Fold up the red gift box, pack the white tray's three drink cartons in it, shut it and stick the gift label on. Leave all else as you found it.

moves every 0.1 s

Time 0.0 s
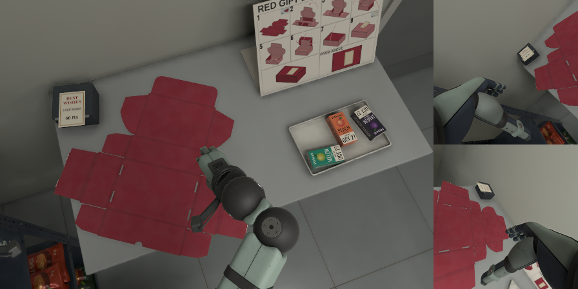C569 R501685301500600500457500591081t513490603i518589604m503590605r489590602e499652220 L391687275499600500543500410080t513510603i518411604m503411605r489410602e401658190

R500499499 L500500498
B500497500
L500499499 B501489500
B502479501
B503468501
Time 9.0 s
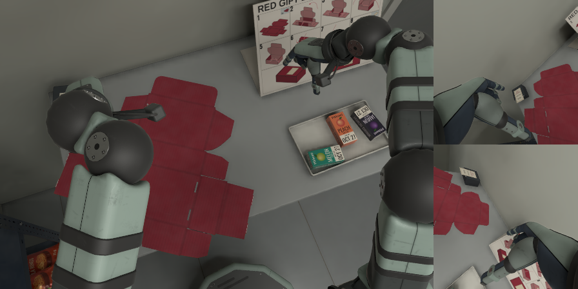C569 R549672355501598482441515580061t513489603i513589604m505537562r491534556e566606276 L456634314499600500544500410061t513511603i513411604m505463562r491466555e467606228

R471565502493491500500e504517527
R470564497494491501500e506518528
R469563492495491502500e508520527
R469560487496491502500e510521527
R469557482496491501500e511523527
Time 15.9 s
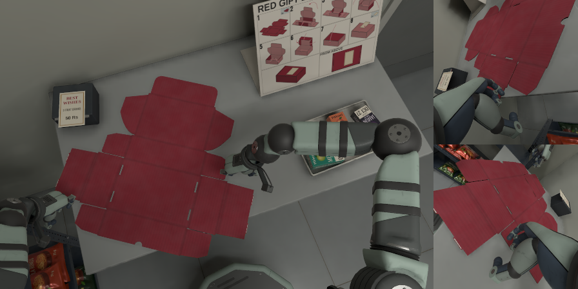C569 R524749321528596497404528510027t513512591i513566591m505537562r491534555e594664313 L398749292485596477449472419026t513487591i513434591m505463562r491466556e420659232

R502523500e499517502 L505520502
R500515499 L503511501
R500510498 L502508499
R500508498 L502507498
R500505499
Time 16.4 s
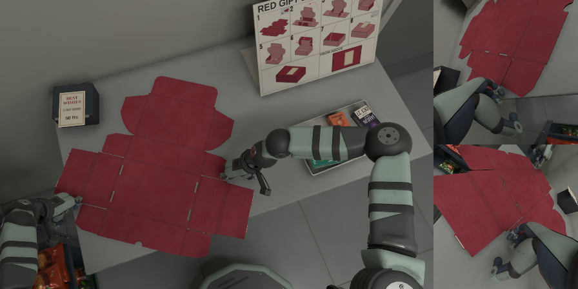C569 R524758321528596497405528510027t513512591i513566591m505537562r491534555e592670314 L399757293485596476449472419026t513487591i513434591m505463562r491466556e421665234

hold
L501499500
R501499499
hold
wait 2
R502499500
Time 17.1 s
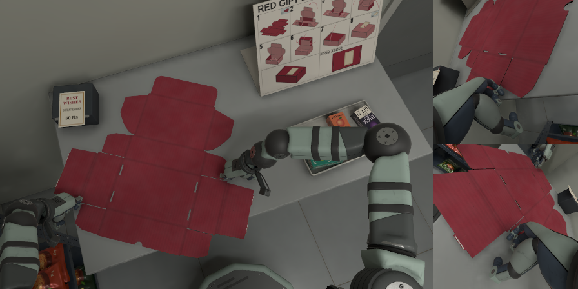C569 R524759321528596497405528510027t513512591i513566591m505537562r491534555e592670314 L399757293485596477449472419026t513487591i513434591m505463562r491466556e421665234

hold
hold
hold
R500502499 L501502499
R500504499 L501504499
Li500499501
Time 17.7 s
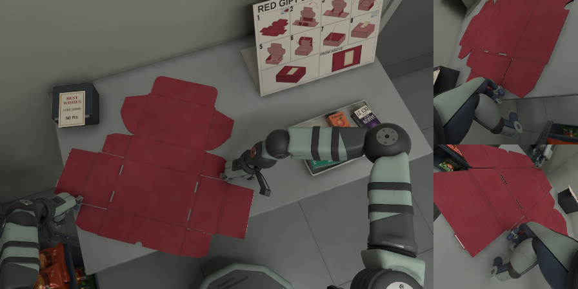C569 R524759321528596497405528510027t513512591i513566591m505537562r491534555e592671314 L399757293485596477449473418026t513487591i513435590m505463562r491466556e421665234

R501501499
Li499497502
R501501499500500500500i500501501
R500501499 Li499496502
R497501497 L504502499
R494501496 L508501501i499496502
R496501498 L510501499i499495502
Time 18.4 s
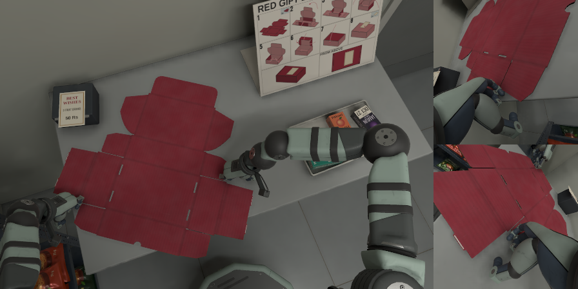C569 R523760321527596497404528510026t513512591i513564591m505537562r491534555e591671314 L400757294485596477449473418025t513487591i513435591m505463562r491466556e421665234

R499501503i499504501 L511501496
R502501508 L515501491
R504501512i499507501 L517502487i499494501e494495490
R506501517i499508501 L521502483i499493501e492495486
R506501520i499509501 L524502481e493493486
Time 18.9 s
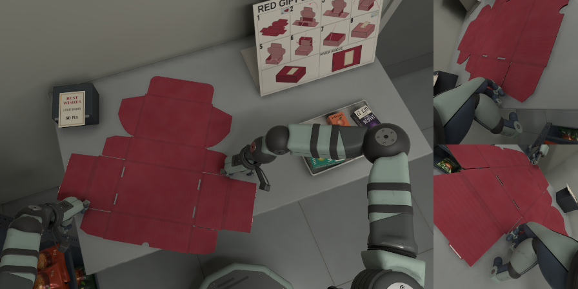C569 R524759326527596497404527510026t513512591i513564591m505537562r491534555e592671314 L406757289485596477450473418026t513487591i513435591m505463562r491466556e418662229

R508501522i499508501 L525502479i499493501
R508501522 L526502479
R506501522i499508501 L526502479
R505501521 L527502479
R504502520 L528502480
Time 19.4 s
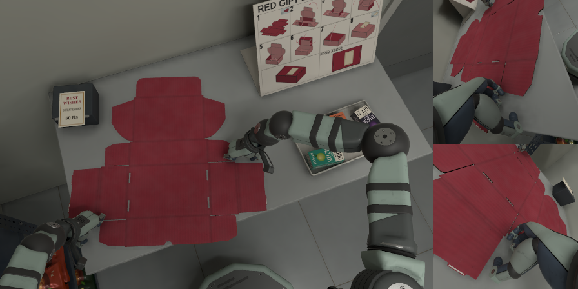C569 R527759336527596497404527510027t513512591i513566591m505537562r491534555e591670314 L417757280485596478450473418026t513487591i513434591m505463562r491466556e415657220

R503502520500500500500 L529502481
R502502519i499507502 L530502481
R502501519 L530502482
R501501518 L531502482
R500502517 L531502483e498501496
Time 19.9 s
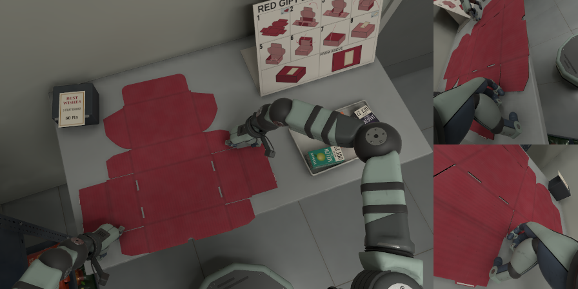C569 R529759348527596497404527511028t513512591i513568592m505537562r491534555e587670315 L433757271485596478449473418026t513487591i513434591m505463562r491466556e414655215

R500502515i499505501 L530501484
R500502514 L527501486
R499502511 L522501489
R500501508i499504501 L517501491
R501499506i500503501 L511498492
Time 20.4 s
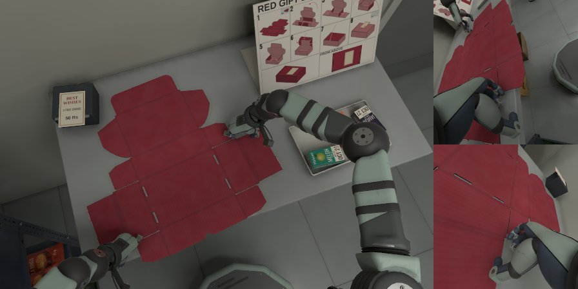C569 R528759355527596497404527510028t513512591i513569592m505537562r491534555e581671315 L445757265485596477449473418027t513487591i513433591m505463562r491466556e414655214

R502496506 L506495492
R502488504i500501500 L502488493
R502480502i500498499 L500481495i501502500
R502479500i500496499e501492500 L500480497i501505499
R502484499e500495500 L501484498
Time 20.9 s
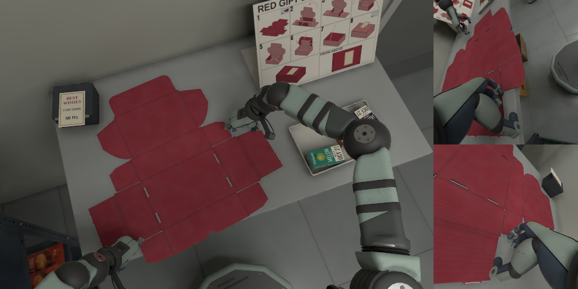C569 R529752358527596497404527510029t513512591i513569592m505537562r491534555e581667315 L446750263485596477449473419028t513488591i513430592m505463562r491466556e414651210

R501492499e498499500 L501491499
Ri500499500
hold
hold
hold
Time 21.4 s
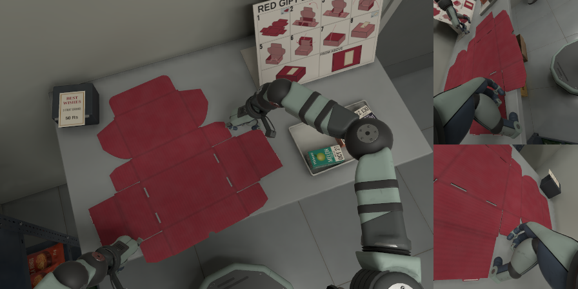C569 R529751358527596497404527510027t513512591i513567592m505537562r491534555e582667315 L446748263485596477449472419027t513488591i513433591m505463562r491466556e414650209

hold
hold
R501500498
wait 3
R490498487500496500500 L517501502503495499500
R479498476500493501500 L534503504506489498500
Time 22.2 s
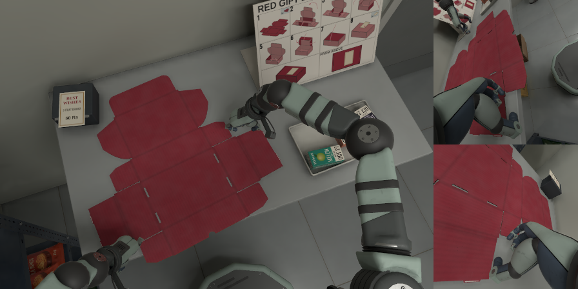C569 R528751357527596497404527510027t513512591i513567592m505537562r491534555e582667315 L446748263485596477450473418027t513488591i513433591m505463562r491466556e414650210

R474498471500491502500 L540504507508487498500
R474498471500491502500 L538506510509486498500
R475497471500491502500 L535508515509485497500e508515531
R475498471500491501500 L533510518509484497500e511519535
R475498471500490501500 L532509518509484497500
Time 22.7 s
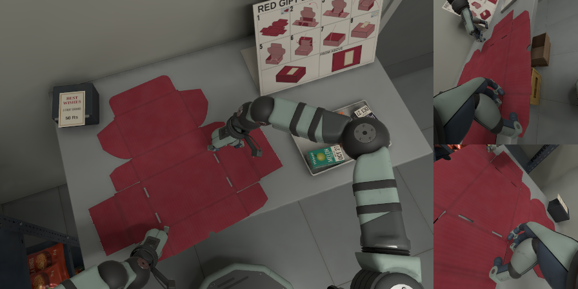C569 R513750340525597502403525492027t513512591i513567592m505537562r491534555e578665315 L468753271494599490474489404027t513488591i513433591m505463562r491466556e417656225

R475498471500490502500e487503500 L533505514509485497500
R475497471500491502500e485503499 L535499507508486498500
R476498472499492501500e483504500 L536494501507487498500
R479498476500493501500e484502499 L533492498507490498500e542500543
R484499480500494501500 L527492496505492498500e547499541
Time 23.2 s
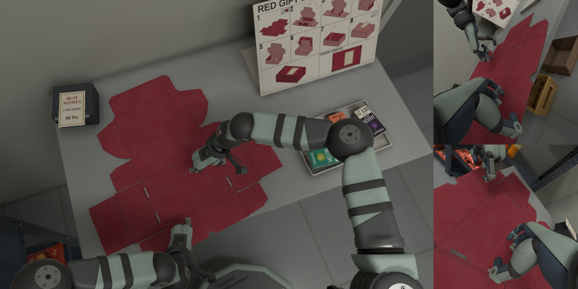C569 R500749326522597505405522476027t513512591i513567592m505537562r491534555e571666314 L485752276499600504498504400027t513488591i513433591m505463562r491466556e433660248

R486498483500494501500 L524492495504492498500
R489499487500496501500 L518493496503494499500
R495499493500498501500 L510495498502497500500
hold
hold
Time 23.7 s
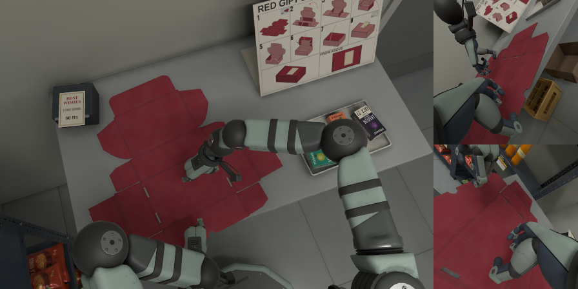C569 R496749321520598507407521471027t513512591i513567592m505537562r491534555e568666314 L493750276500600509505509401027t513488591i513433591m505463562r491466556e454658261

hold
hold
hold
L501500497
hold
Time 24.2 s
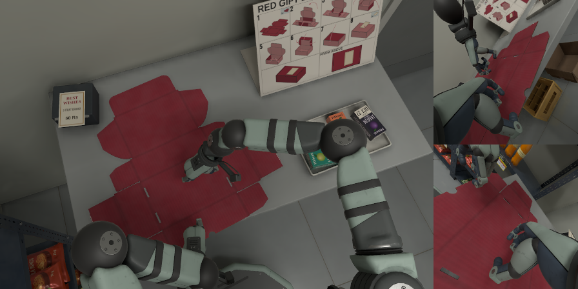C569 R496749321520598506407521471027t513512591i513567592m505537562r491534555e568666314 L492750276499600509506509401027t513488591i513433591m505463562r491466556e454658261

hold
hold
R501512501 L499511495
R502524502 L498521493
R501524501 L498520494
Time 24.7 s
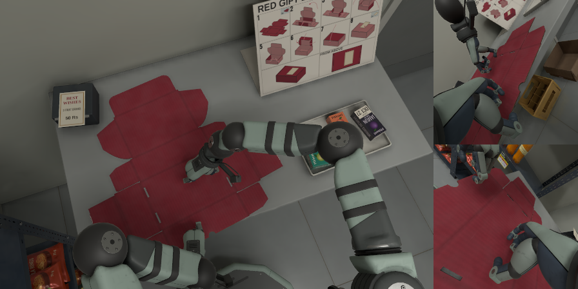C569 R496754321520598506407521471027t513512591i513567592m505537562r491534555e567669314 L492755274499600509505509401027t513488591i513433591m505463562r491466556e453662262

R500516500 L499513497
R500511499 L501510498
R501509498 L502508498e493509498
R500505499 L501505498e494506498
Le497503499
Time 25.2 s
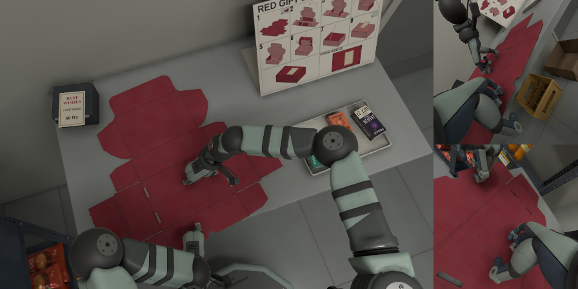C569 R496759322519598507407520471027t513512591i513566591m505537562r491534555e566672314 L491760274500600510506510401027t513488591i513433590m505463562r491466556e450667260

hold
Li500500503
R502503499 L501502497
R503506499i500502502 L501499498501499500500
R504510499 L501497499502500500500
Ri499503503 L499498502i499499502
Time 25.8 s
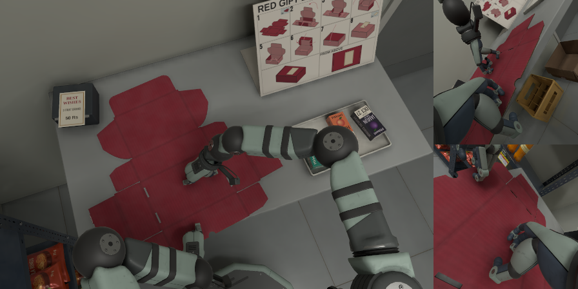C569 R495760322518598507406519471026t513512591i514564590m505537562r491534555e566673314 L491759274500599512506512401026t513487591i513434592m505463562r491466556e450668261

Ri499504503 L497499506
R505509499i499505504 L497499507i499500500
L497499507500500500500
Ri499506504 L498499505
L500499502i500500499
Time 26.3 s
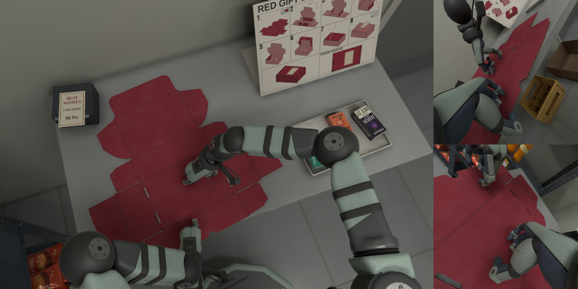C569 R495760322517598506406518470026t513512591i514564590m505537562r491534555e566673314 L489759278500599512506512401026t513487591i513434592m505463562r491466556e447664259

Ri499507505
hold
Ri499508505
hold
L501499501
Ri498509505
L500500501
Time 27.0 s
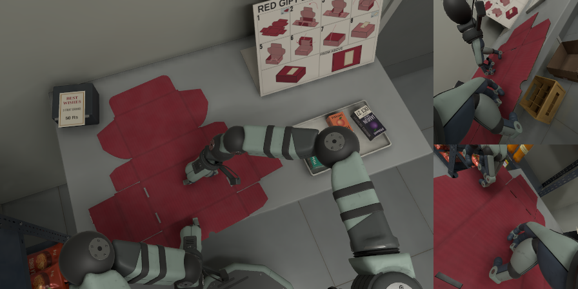C569 R496760322517598506406518470026t513512591i513565590m505537562r491534555e567673314 L490759278500599512506512401026t513487591i513434592m505463562r491466556e447663259

Ri498510505
hold
Ri498511505
R504511499 L500499501
R504512499 L499499502e496500498
R505513499i498512505 L499500502e495501499
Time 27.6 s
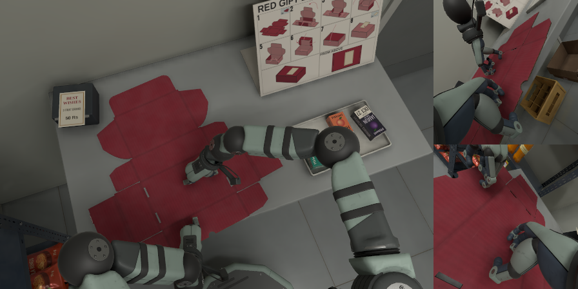C569 R496760322517598506406518470026t513512591i513565591m505537562r491534555e566673314 L489759278500599512506512401026t513487591i513434592m505463562r491466556e446663258

R505513499 L499500501
Ri498513505
hold
Ri498514505
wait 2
L499501500
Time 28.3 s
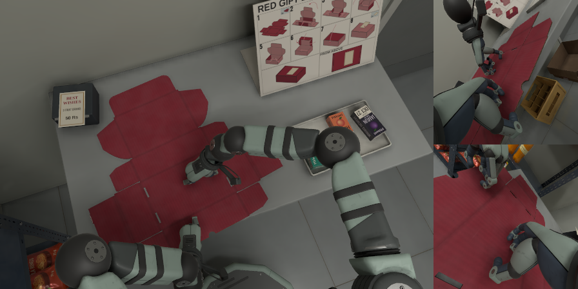C569 R496760322517598506406518470026t513512591i513565591m505537562r491534555e567673314 L489759279500599512506512401026t513487591i513434592m505463562r491466556e446663258

Ri498515505
Ri498515504
hold
Ri498516504
L499500501
L499500502
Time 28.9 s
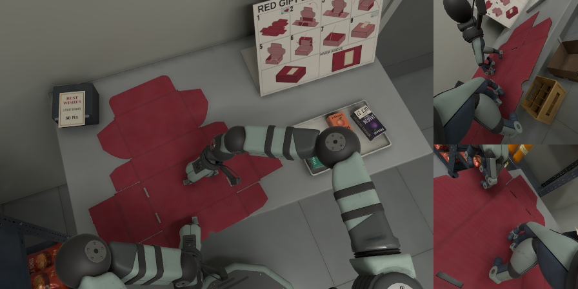C569 R496760322517598506406518470027t513512591i513566590m505537562r491534555e567673314 L489759279500599512506512401026t513488591i513434592m505463562r491466556e445663258

R505513498 L498500503
Lt499500500
L499500502
hold
hold
Ri498513505 L499495502t498499499
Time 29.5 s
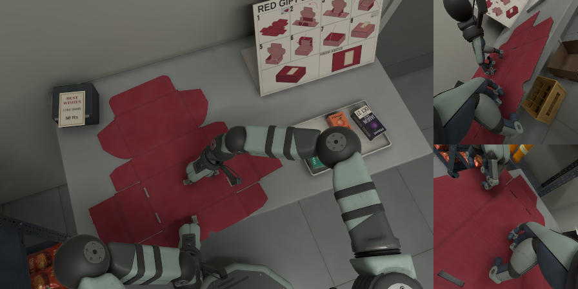C569 R496760322517598506406518471027t513512591i513567590m505537562r491534555e567673314 L489759279500599512506512401027t514489591i513434592m505463562r491466556e445662257

R505513499 L498491503
L498489503
L498487504
L497483507499500500500
L496480510497500500500t497497499e494478491
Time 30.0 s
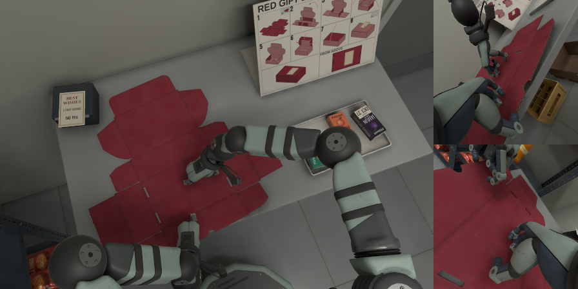C569 R496760322517598506406518470028t513512591i513567590m505537562r491534555e567673314 L488753280500599511506511401029t514490591i513434592m505463562r491466556e445657256

Ri498512505 L494477514e490479488
L492477517499501500500t497496498
Ri498511505 L491479521500503500500
L490483524500505500500t496496497
L489487528501506500500t496496498
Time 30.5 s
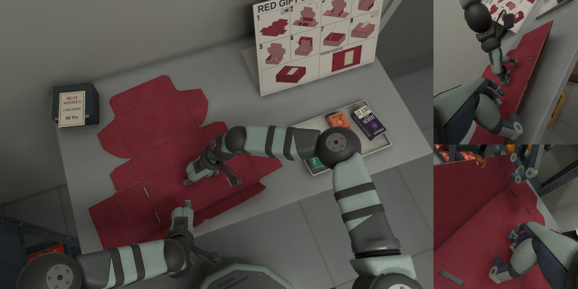C569 R496760322517598507406518471028t513512591i513567590m505537562r491534555e567673314 L484742288500600508502508400028t514489591i513434592m505463562r491466556e438647248

L488493529501506500500t497496498
Ri498510505 L487501529500506500500
R505513498 L488506527500506500500
L488510525501507500500t499499499
L489512523501506500500t500501500
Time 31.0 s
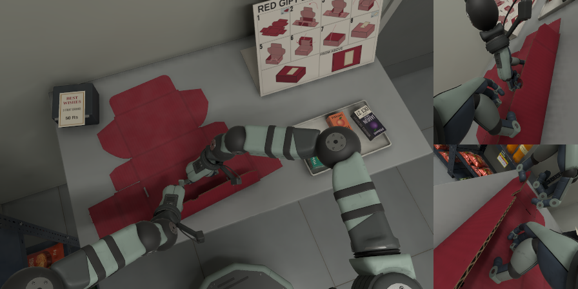C569 R496760322517598506406518471027t513512591i513567590m505537562r491534555e567673314 L479742300501600508492508401024t512485589i513434592m505463562r491466556e432650243

L492511518500505500500e495516501
L495508512500503500500t500502500e497511501
Lt500501500
L499502502t500501500
Ri498510506 Lt500501500
Lt500501500
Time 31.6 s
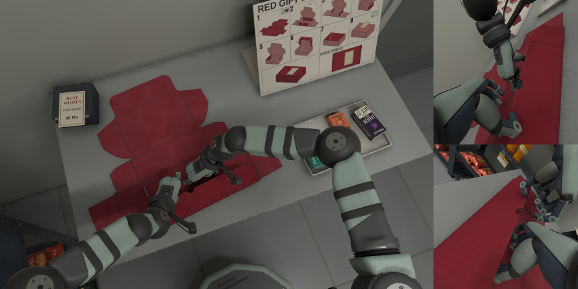C569 R496760322517598506406518471027t513512591i513567590m505537562r491534555e567673314 L476745307501600509486509401026t513487590i513434592m505463562r491466556e431654244

L499500498500501500500t500501500
Ri498510505 L497495486500504500500t500501500
L495490473500506500500
L492492465500506500500t500501500
L489497463500504500500
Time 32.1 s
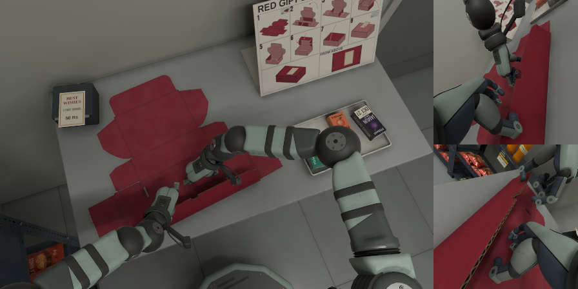C569 R496760322516598506406518471027t513512591i513566591m505537562r491534555e567673314 L474743297502600508479509403027t514488590i513434592m505463562r491466556e425651236

Ri498511505 L486504463500504500500
L484509464500506500500
L482512466500508500500t501500500
L481514469500508500500t499500500e479518459
L479513477500506500500e484516463
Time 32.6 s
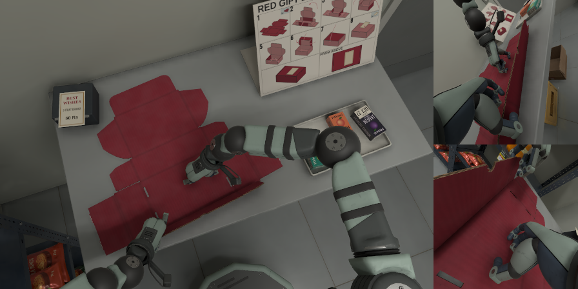C569 R496760322517598506406518471027t513512591i513566591m505537562r491534555e567673314 L466747278503600509469509406027t514488590i513434592m505463562r491466556e414657216

L478511486500504500500e489510470
L481503502e496503486
Ri498512505 L485497516
L490498524
L493501527
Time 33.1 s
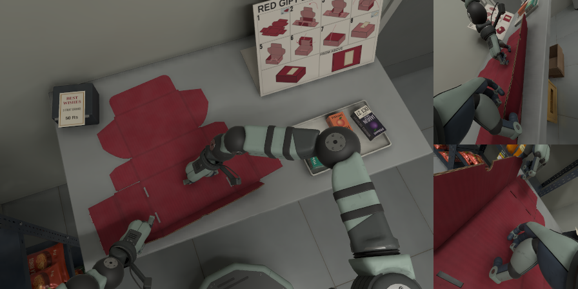C569 R496760322517598506406518471027t513512591i513566591m505537562r491534555e567673314 L457749279503600509465509407027t513488590i513434592m505463562r491466556e412658210

L497500526t501499500
L500498523
L502499515
Lt499499500
Ri498513505
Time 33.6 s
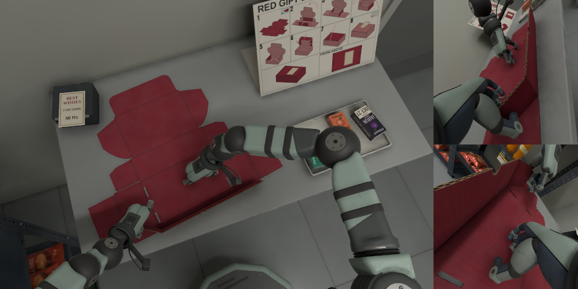C569 R496760322517598506406518471027t513512591i513566591m505537562r491534555e567673314 L456749289503600508465509407027t514488590i513434592m505463562r491466556e415657218

hold
L501499501t498501501i500498500
Ri498513504 L504493508500496500500t499505502i500495502
L509487515500491500500t498511507i499492506
L514484518499487500500t498516510i499490510
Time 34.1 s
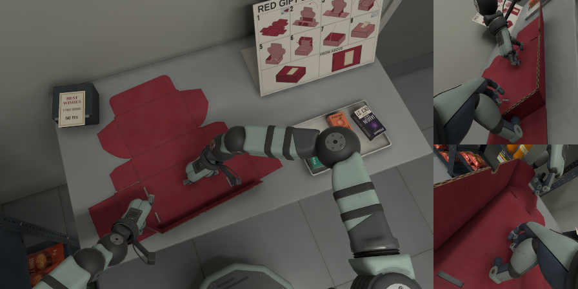C569 R496760322517598506406518471027t513512591i513566591m505537562r491534555e567673314 L458745292503600509474509404038t511496596i512427596m505463562r491466556e416655221

L518484518499485500500i500493508
L520487516500483500500t500506505
L521492512500482500500t501500502
L524499507500485500500t501497501
L527505503500488500500t502495501
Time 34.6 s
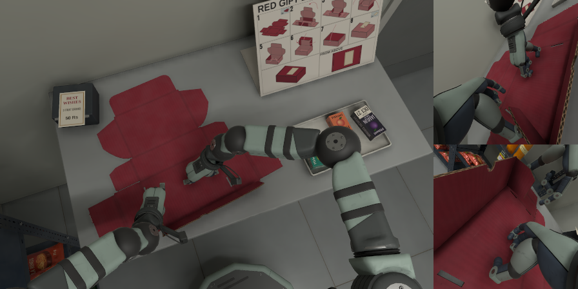C569 R496760322517598506406518471027t513512591i513567591m505537562r491534555e567673314 L468741299500600509502509400050t509505602i513421602m505463562r491466556e426649236

L527511499t503495500
L525515496t504495500e517511522
L515511496t503496499e509511513
L506505498
L501502499
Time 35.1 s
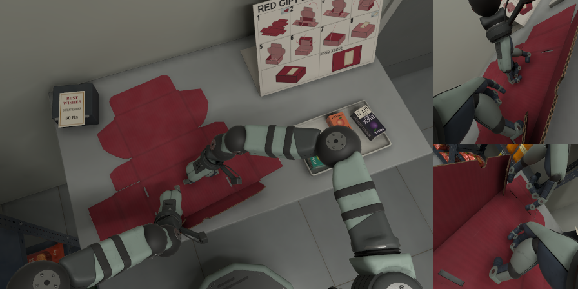C569 R496760322517598506406518471027t513512591i513567590m505537562r491534555e567673314 L477745298500600509505509401043t511498602i513422602m505463562r491466556e433652246

Lt501500499
Ri499511505
Lt501501499
Lt501502500
Lt501502500
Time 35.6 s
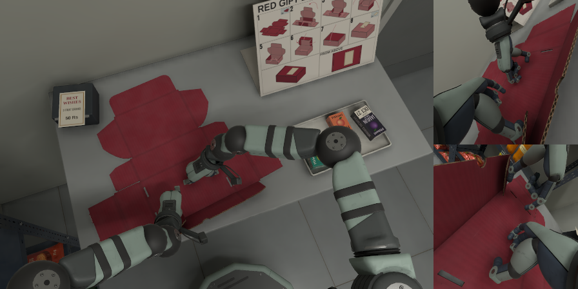C569 R496760322517598506406518471027t513512591i513567590m505537562r491534555e567673314 L477746298500600509505509401043t512498601i513422602m505463562r491466556e433652246

Ri499510505
Lt501502500
hold
Ri498510505 L494494498500504500500t501497496i500503496
L484483495500511500500t500493492i500507492
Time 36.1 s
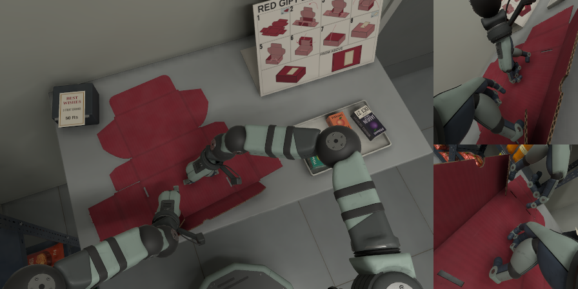C569 R496760322516598506406518470027t513512591i513567590m505537562r491534555e567673314 L475744297500600509501509400041t513497599i513424600m505463562r491466556e432651244

L479476491500517500500t500490491i500509490
L480475486500520500500t500495498i500505498
L480479488500520500500t501490499i501510499m500500498r500500498
L474484496500520500500t502482495i503518494m500500497
L468491506500519500500t500500497i500499497m500500501r501500500
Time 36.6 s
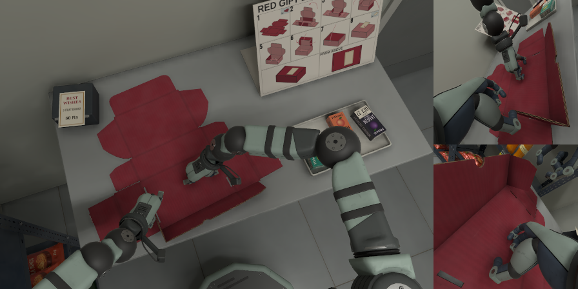C569 R496760322517598506406518471027t513512591i513566591m505537562r491534555e567673314 L463733292503600508466509406014t514480591i515443591m505463560r491466554e419646221

L463497514500519500500t499504498i499495498m500500502r500500501e490509484
L462505519500518500500t499507500
L463514523500516500500t500504500i500497500
L466521528500515500500i500499500
L468526532500514500500
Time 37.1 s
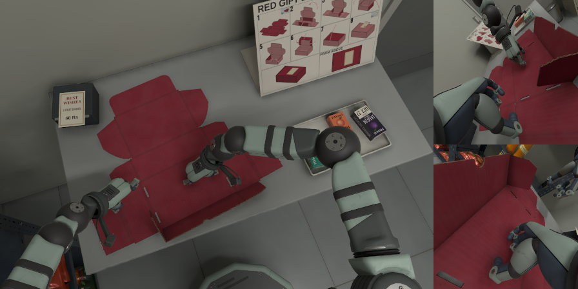C569 R496760322517598506406518471027t513512591i513566591m505537562r491534555e567673314 L445737302506600507441509420026t513487591i513434591m505463562r491466555e417653223

L469528533500513500500
L470528531500512501500
L474528527500511501500
L484529519501507500500
L493528511501503500500
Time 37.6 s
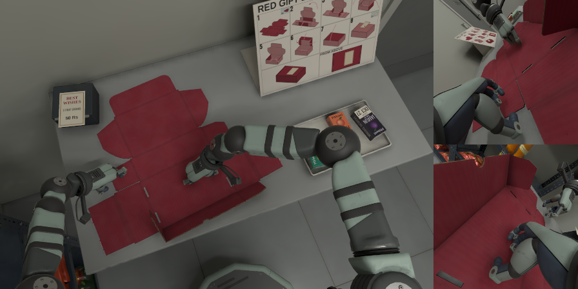C569 R496760322517598506406518470027t513512591i513566591m505537562r491534555e567673314 L430754317507600506425509434027t513488591i513434591m505463563r491466555e425672241

L499522506
L503514503
L506507503
L509505504
L511505504
